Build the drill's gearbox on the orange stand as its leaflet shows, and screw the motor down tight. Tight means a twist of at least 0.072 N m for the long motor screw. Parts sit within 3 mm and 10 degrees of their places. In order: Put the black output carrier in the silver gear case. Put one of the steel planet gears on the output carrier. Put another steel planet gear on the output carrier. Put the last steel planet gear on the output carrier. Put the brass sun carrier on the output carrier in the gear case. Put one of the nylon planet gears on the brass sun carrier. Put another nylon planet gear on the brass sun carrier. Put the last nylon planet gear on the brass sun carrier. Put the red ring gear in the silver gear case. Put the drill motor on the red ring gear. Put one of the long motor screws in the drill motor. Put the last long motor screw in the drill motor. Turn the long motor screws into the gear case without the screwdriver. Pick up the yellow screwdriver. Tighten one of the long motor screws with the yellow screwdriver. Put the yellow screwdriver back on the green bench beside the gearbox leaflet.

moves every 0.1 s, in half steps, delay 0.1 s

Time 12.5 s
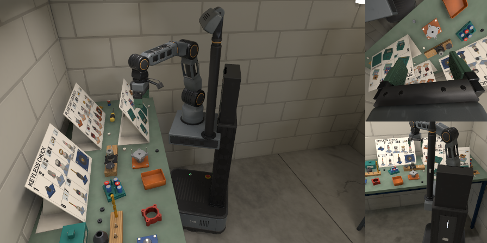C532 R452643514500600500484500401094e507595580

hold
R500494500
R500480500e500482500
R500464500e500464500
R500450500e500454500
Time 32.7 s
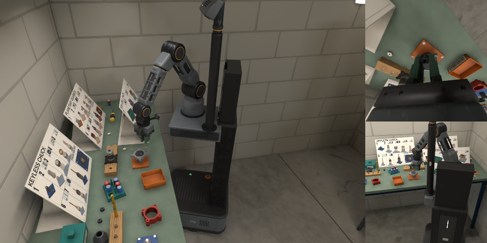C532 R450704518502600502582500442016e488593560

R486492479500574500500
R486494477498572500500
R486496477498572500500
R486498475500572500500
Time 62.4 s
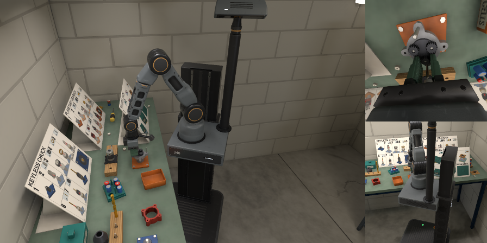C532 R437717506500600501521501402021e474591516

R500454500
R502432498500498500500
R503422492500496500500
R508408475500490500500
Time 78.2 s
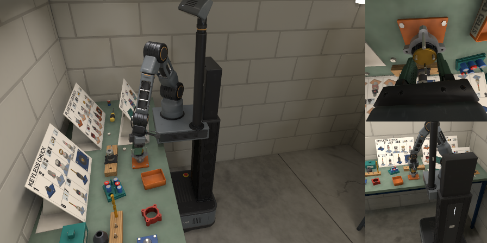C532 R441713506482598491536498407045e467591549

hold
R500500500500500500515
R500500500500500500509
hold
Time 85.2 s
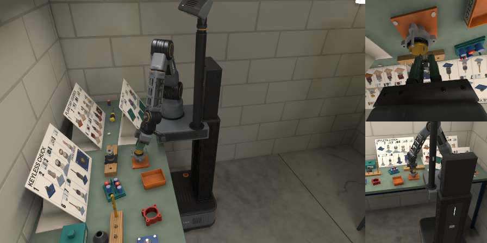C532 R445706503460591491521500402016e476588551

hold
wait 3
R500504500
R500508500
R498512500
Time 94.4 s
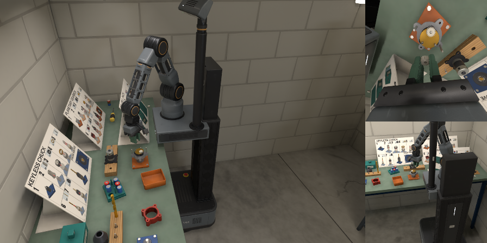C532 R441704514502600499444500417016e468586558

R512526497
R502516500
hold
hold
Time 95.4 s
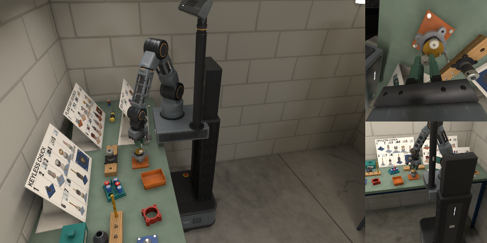C532 R444708513500600500439500421016e467588555

R498510500
R500510500
R500510498
R500510500
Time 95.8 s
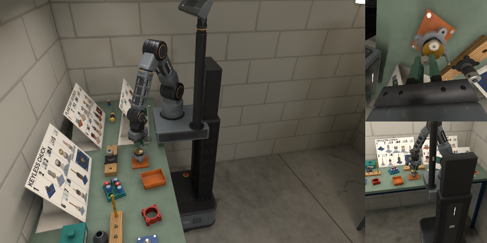C532 R444711513500600501439500421016e466589552

R500510500
R498510500
R498508500
hold
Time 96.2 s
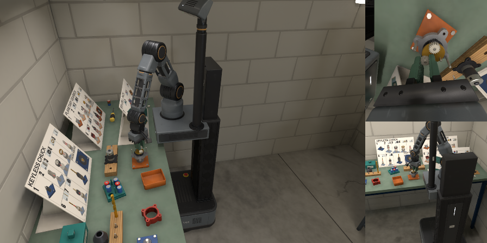C532 R443713513500600501439501421016e465590551

hold
hold
R500500500500500500515
R500500500500500500505
hold
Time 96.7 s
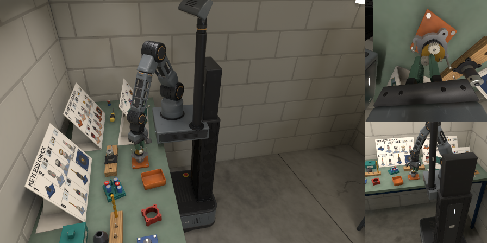C532 R443713513500600501439500421017e465590551

hold
hold
hold
hold
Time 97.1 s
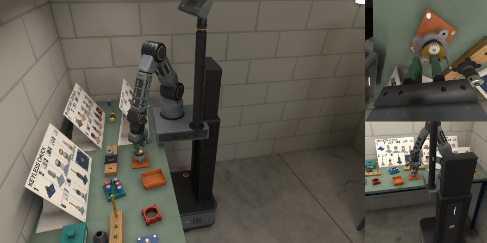C532 R443713513500600501439500421021e465590551

hold
R500478500
R498454504498500498511
R493432521496500496500
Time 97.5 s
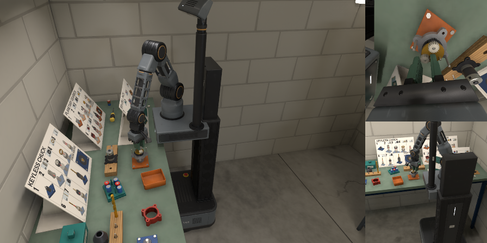C532 R443710513500600500439500421021e465590552

R489424543495500492500
R481418568491500487500
R476420586487498483500
R473422596487498481500
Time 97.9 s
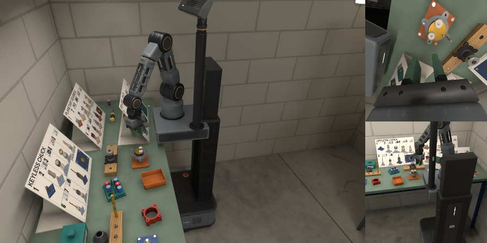C532 R440694523507600495439500421032e472582568

R475428600487500481500
R476436606487502481500
R476446612489502483500
R476460618491504487500
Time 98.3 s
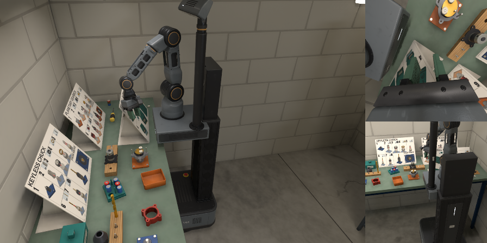C532 R434678547521596483439500421032e485579585

R477474624493508488500
R483490628495512490500
R487504629497514492500
R493518629500516496500
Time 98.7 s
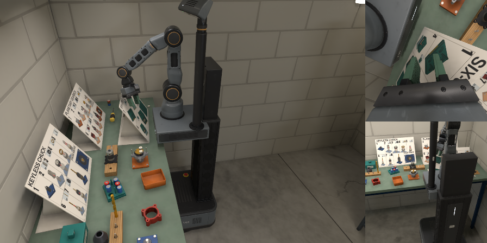C532 R430675570526594477434500425032e488579586

R497526629502518500500
R503536628506520504500
R507542628508520505500
R511546626510522505500
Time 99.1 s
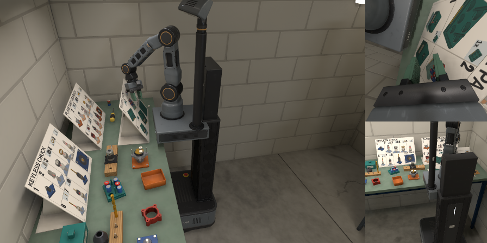C532 R430682599521594474423499436032e480579587

R513548625513522507500
R515554623515522507500
R515556619517522509500
R513560619519524509500
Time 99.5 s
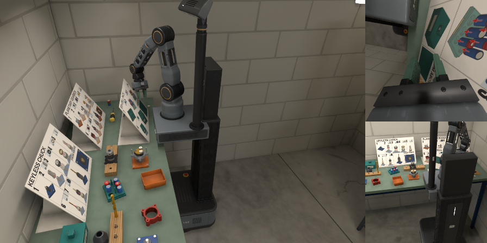C532 R433692624512597479414499449032e472581597

R513566619519524507500
R510570616519524507500
R506574614519524507500
R504574606518522505500
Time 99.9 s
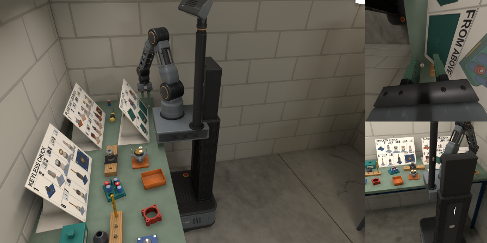C532 R435706648504599489406500465032e464588613

R501572594516520503500
R499562576514516503500
R498552558510514503500
R497538540508510501500
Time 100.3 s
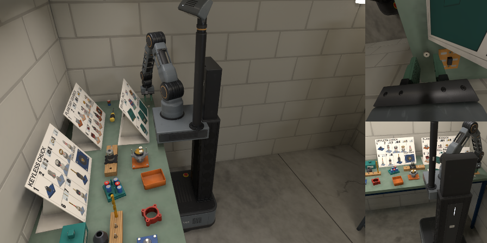C532 R435718662501600497403500475032e460595625

R498526526506506502500
R499512512
hold
hold
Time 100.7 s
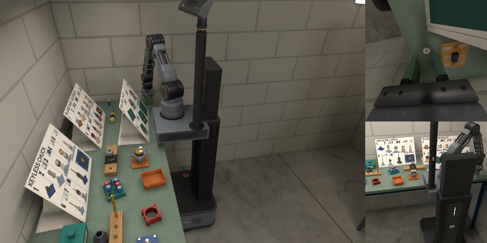C532 R435722667500600500402500479032e458599630

R500502500
hold
hold
R498518500
R496536500
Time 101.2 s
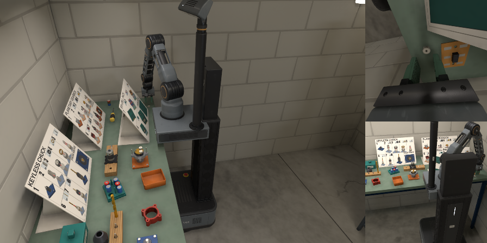C532 R435723667500600500402500479032e458600631

R496546502
R498540500
R500530500
R500520500500500500468
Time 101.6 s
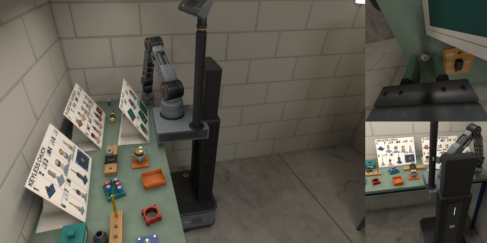C532 R434730667500600500402500479032e455605635

R500510500
R500504500
hold
hold
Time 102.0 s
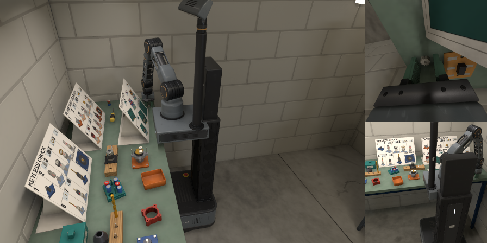C532 R434733667500600500402500479030e454606636

hold
hold
hold
hold
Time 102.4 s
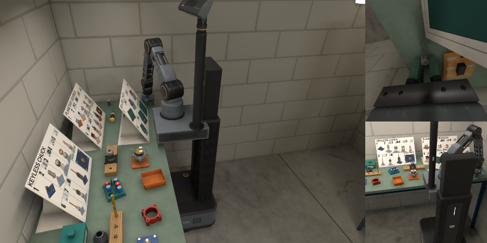C532 R434733667500600500402500479016e454606636

hold
R502478494
R503452488498496498500
R502420470494490498500
R502404448490484497500
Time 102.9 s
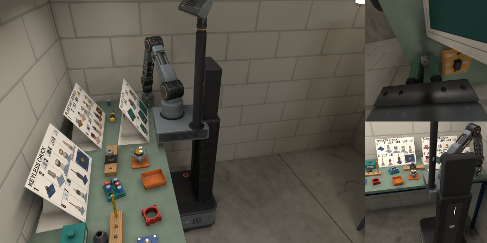C532 R435727666501600499403500477016e455603633

R501396428488478497500
R500400414486472495500
R495406400483468493500
R492418392483468493500
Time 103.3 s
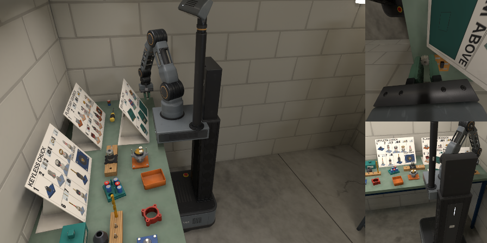C532 R434704648505599490409501459016e464587612

R490430384483466493500
R489442378485464491500
R487450375485462491500
R487454373487462491500
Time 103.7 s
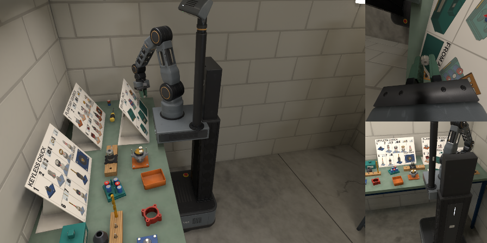C532 R432691623514598484422501437016e472581595

R489458370487462491500
R491460370489462491500
R495462370491462491500
R499466370493462492500
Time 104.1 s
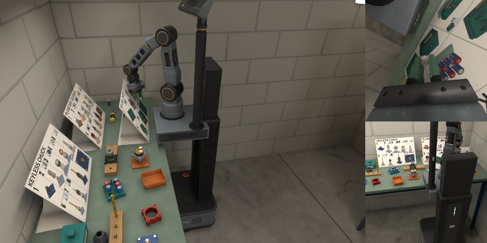C532 R430683600524596483439501421016e478580588

R502474367496462496500
R507482369498462500500
R511492371498464506500
R515502369501464510500
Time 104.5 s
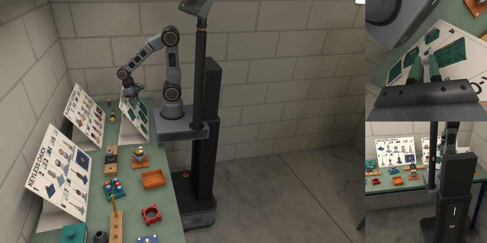C532 R432678570529595491466501406016e485579585

R517516370501466512500
R517526372501466516500
R515538373499468518500
R513546373499468518500
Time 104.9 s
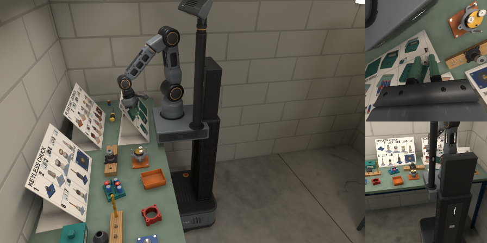C532 R436683544520598499490501401016e479580582

R507554377497470518500
R503558377497470518500
R502560384497474518500
R500558394495476516500
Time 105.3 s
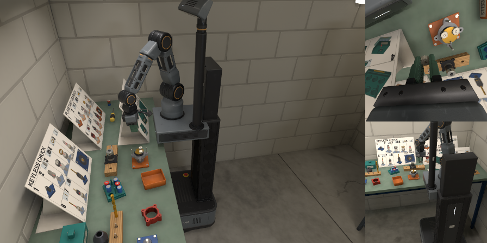C532 R437695519507600502510501401016e469583565

R500558416495480512500
R502554442497486508500
R500544468
R499532486498498502500
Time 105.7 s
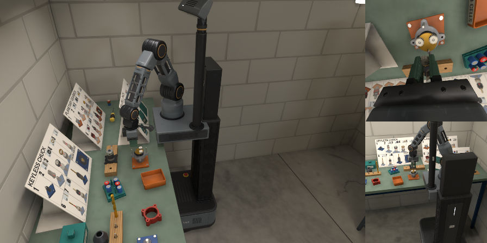C532 R437705506501600501521500402016e465589553

hold
R500506500
hold
hold
hold
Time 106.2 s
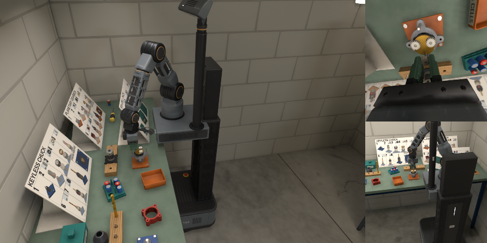C532 R437708506500600500521500402016e464590551

R500502500
R500506500
R500510500
R500512500
R498512500
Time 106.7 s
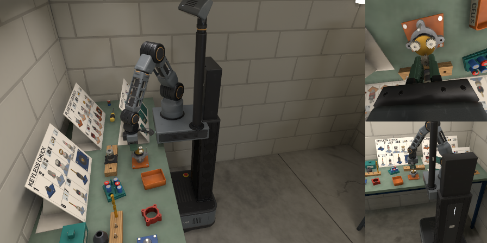C532 R437709506500600500521500402016e463591550

R498510500
R500510500
R500512500
R500512500
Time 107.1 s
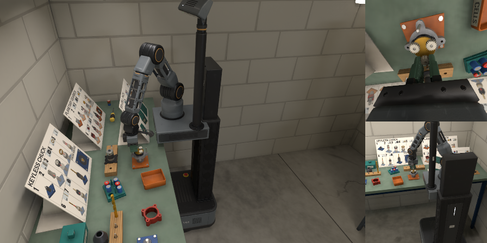C532 R437711506500600500521500402016e462592549

R500512500
R500508500
hold
hold
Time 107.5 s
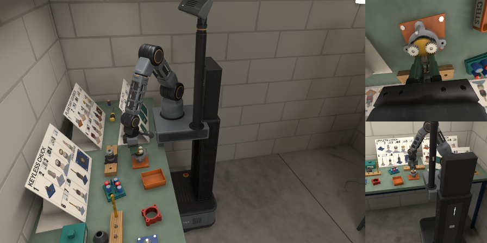C532 R437713506500600500521500402016e462593547

hold
R500500500500500500514
R500500500500500500505
hold
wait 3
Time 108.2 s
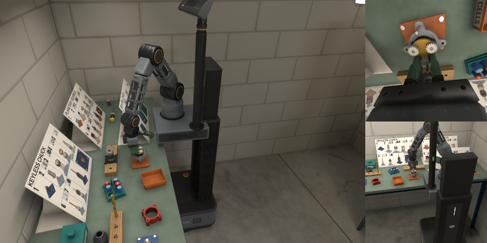C532 R437714506500600500521500402021e461593547

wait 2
R500476500
R502454498500498500540
R507446481500490502540
R513454461500478502540
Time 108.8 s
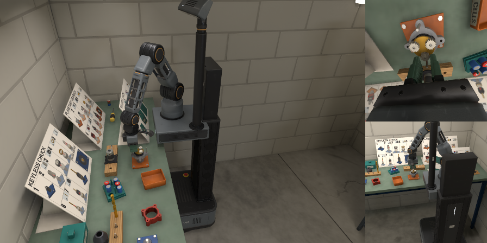C532 R437707506500600500522500402021e465590551

R525470426498458504540
R535484399496442506540
R542496383496432506540
R545500376496428506536
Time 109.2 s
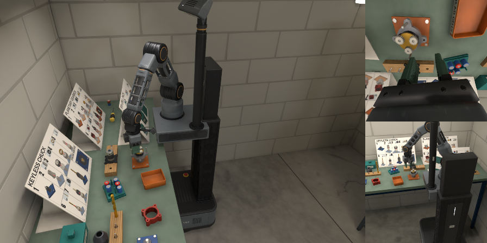C532 R443702489497600498552500415048e468593544

R545502372494426504500
R547504370492426505500
R545506372490428503500
R547508372490428503500
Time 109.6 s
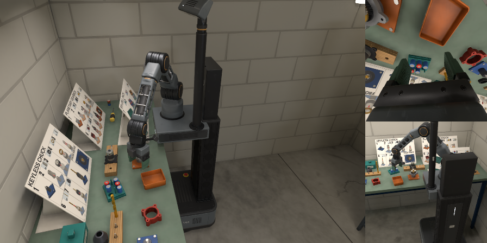C532 R453703463495600493588501452080e472603531

R547518372490428501500
R547528374490430501500
R542538385490436499500
R539542395490442499500
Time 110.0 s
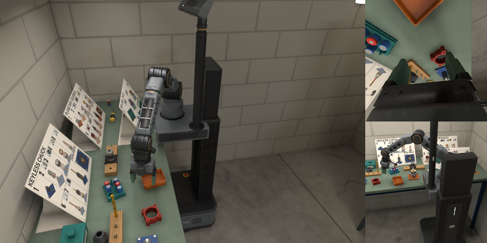C532 R462706440499599486600500495080e473615520

R532544415490454499500
R525540434492464499500
R515530455494476498500
R508522471496486498500
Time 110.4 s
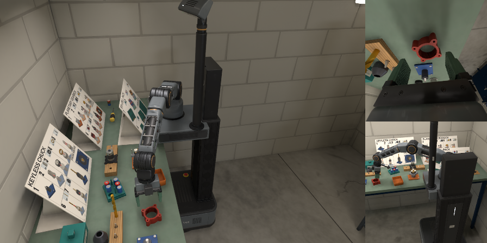C532 R469715421506598482595500532080e475640509

R503512486
hold
hold
R500500500500500500500
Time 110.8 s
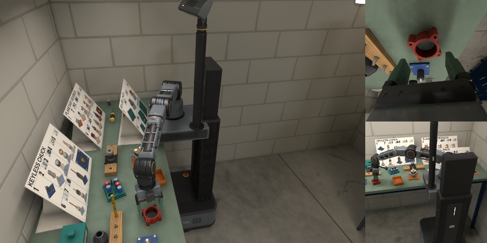C532 R470717418508598481593500536080e475644508

hold
hold
R500518504500488500500
R502534506500478500500
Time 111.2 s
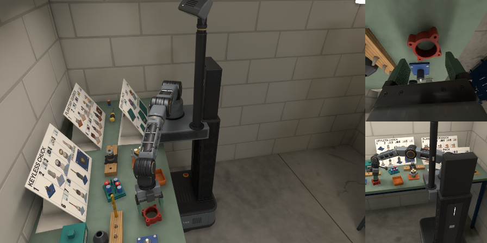C532 R470717418508598481593500537080e475644508

R502542504500482500500
R500538500500490500500
R500530500
R500524500500500500460
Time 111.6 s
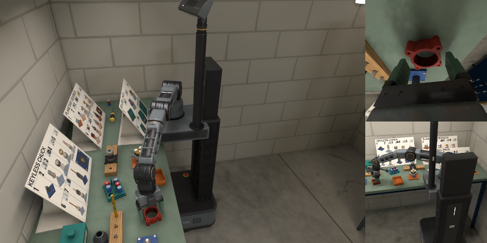C532 R470726418510598482588500547080e475650508

R500512500498500500460
R500504502498500500460
R500498500500500500460
R500498500500500500460
